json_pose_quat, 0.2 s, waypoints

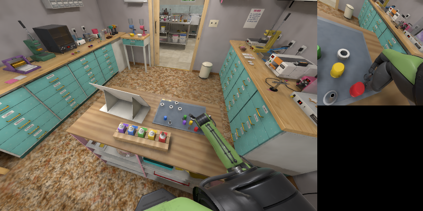R 444 -463 25, 0 0 -100, 35 -94 0, 16, tips 15 25 124, 15 69 125, 7 43 74, -10 40 66. Base. Head -17 46. Camera 127 -24 710, 66 -21 -72, -30 -95 0
{"arm": {"position": [0.444, -0.463, 0.025], "rotation": [0.000, 0.984, 0.178, 0.000], "gripper": 0.016, "thumb": [0.015, 0.025, 0.124], "index": [0.015, 0.069, 0.125], "middle": [0.007, 0.043, 0.074], "ring": [-0.010, 0.040, 0.066]}, "base": [0.000, 0.000, 0.000], "head": [-0.301, 0.801]}

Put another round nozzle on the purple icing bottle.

{"arm": {"position": [0.444, -0.463, 0.024], "rotation": [-0.001, 0.984, 0.179, 0.000], "gripper": 0.017, "thumb": [0.015, 0.025, 0.125]}}
